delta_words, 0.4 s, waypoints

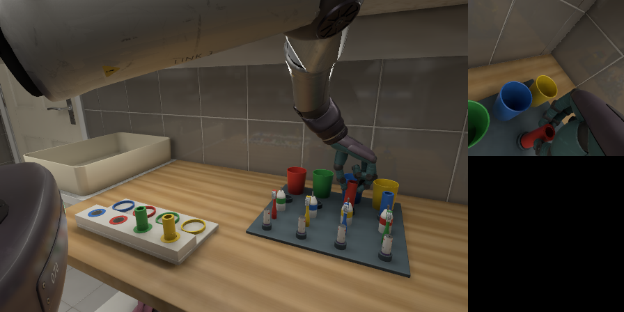R 283 267 603, 0 100 0, 100 0 -5, 16, tips 15 30 124, 20 61 125, 4 61 126, -10 40 66, -21 39 59. Base. Camera 351, -1 29 96, 100 3 0

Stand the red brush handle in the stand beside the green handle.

R left 36 up 64 near 3 tipaway 1 close 14t500507498i500495499m500497499r500500501l501500501 B500501500
